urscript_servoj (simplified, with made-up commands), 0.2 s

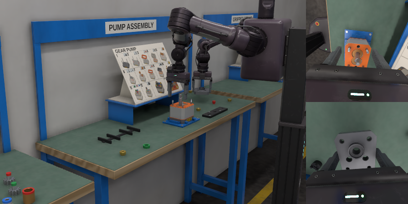R joints 104 60 -125 94 -66 5 15, 479 -370 920, 0 0 -100, -95 -30 0, 92. L joints 112 35 -117 114 -70 10 68, 430 131 1001, 1 0 -100, 99 -16 1, 81. Torso joints 789. Base. Camera -281 1794 1444, 44 -86 -26, -89 -46 1
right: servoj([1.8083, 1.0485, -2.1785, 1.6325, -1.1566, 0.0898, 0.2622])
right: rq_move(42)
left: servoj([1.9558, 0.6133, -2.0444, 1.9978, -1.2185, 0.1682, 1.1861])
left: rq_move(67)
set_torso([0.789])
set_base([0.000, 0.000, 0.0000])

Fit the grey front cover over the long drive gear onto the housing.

right: servoj([1.8731, 1.0052, -2.1651, 1.7351, -1.2063, 0.1036, 0.1166])
right: rq_move(71)
left: servoj([1.9942, 0.7399, -2.1084, 2.0133, -1.2253, 0.1621, 1.0739])
left: rq_move(85)
set_torso([0.790])
set_base([0.000, 0.000, -0.0003])
